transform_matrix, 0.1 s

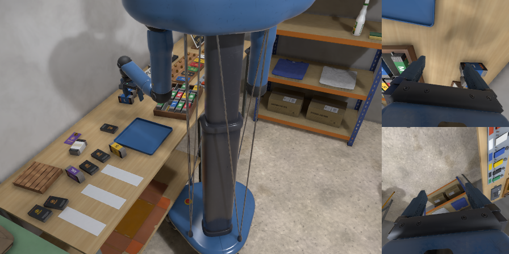R 396 -331 252, 30 -11 -95, 78 60 18, 94. L 393 392 110, 8 -6 -100, 59 81 0, 94. Base. Camera -1069 241 1040, 77 -9 -63, -14 -99 -3
right matrix: -0.552 0.777 0.303 0.396 0.790 0.603 -0.108 -0.331 -0.266 0.180 -0.947 0.252; gripper: 0.094
left matrix: -0.806 0.587 0.077 0.393 0.583 0.810 -0.062 0.392 -0.099 -0.005 -0.995 0.110; gripper: 0.094
base: 0.000 0.000 0.000

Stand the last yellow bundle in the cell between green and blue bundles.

right matrix: -0.552 0.777 0.303 0.396 0.790 0.603 -0.108 -0.331 -0.267 0.179 -0.947 0.252
left matrix: -0.779 0.621 0.084 0.338 0.617 0.784 -0.072 0.432 -0.111 -0.004 -0.994 0.109
